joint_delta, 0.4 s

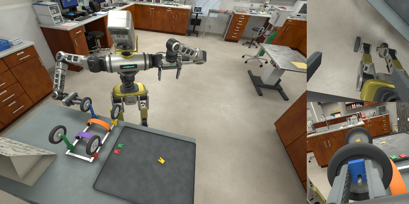R joints 92 129 -138 106 -9 80 45, 165 -351 176, 48 88 0, 88 -48 1, 23. L joints 117 65 -72 128 -53 113 -107, 267 240 388, 0 0 -100, 0 -100 0, 110. Torso joints 477. Base. Camera 1003 -51 883, -71 19 -67, 22 97 5

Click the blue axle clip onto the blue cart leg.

R505496490494500499494478
